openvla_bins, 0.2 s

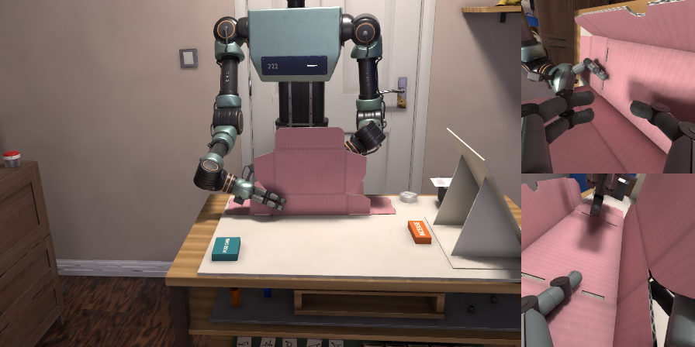R 56 92 1471, 92 38 6, 9 -5 -99, 65, tips 0 -41 141, 12 41 142, -12 40 143. L 149 31 1495, -77 62 16, 64 71 29, 40, tips 0 34 132, 12 -23 131, -12 -23 131. Base. Camera 592, -3 -95 -32

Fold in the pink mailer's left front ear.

128 128 128 128 128 128 131 128 128 128 128 128 128 128 128 128 153 119 142 147 92 111 62 128 123 127 128 128 128 128 128 128 128 128 128
